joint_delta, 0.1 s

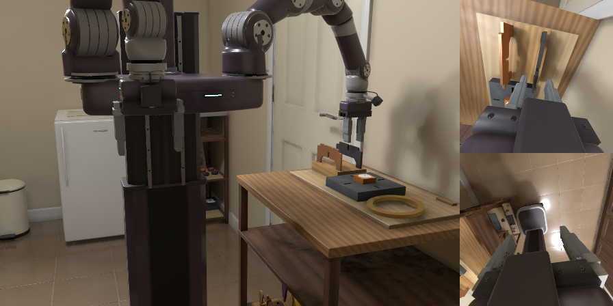R joints -17 15 23 123 0 18 17, 333 -104 252, 0 0 -100, 0 -100 0, 94. L joints 110 55 19 73 0 34 71, -103 630 137, 1 0 -100, -3 100 0, 38. Torso joints 903. Base. Camera 1148 -221 426, -92 31 -23, 32 95 0

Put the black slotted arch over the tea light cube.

L500521503487500488500500 B500500500
